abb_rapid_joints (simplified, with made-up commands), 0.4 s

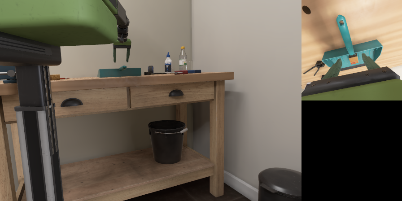R joints -87 200 14 -61 -27, 36 857 1110, -19 48 -85, -94 -35 1, 75. Torso joints 835. Camera 290 -577 1031, -4 99 -14, 100 4 -4
MoveAbsJ [-87.3,200.2,14.0,-61.2,-26.9], v10, fine, tool0;
g_MoveTo 75.1;
Set_torso [834.9];

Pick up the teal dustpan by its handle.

MoveAbsJ [-87.3,199.9,14.0,-61.3,-26.9], v10, fine, tool0;
g_MoveTo 82.3;
Set_torso [829.8];
